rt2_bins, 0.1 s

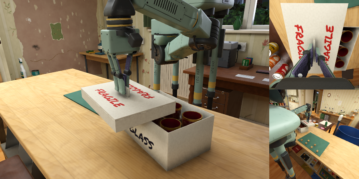R 759 188 1041, 0 0 -100, -95 32 0, 5. Base. Camera 1115 535 1208, -71 -61 -34, -64 76 -3

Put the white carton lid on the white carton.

0 119 137 128 128 128 128 254 128 128 128
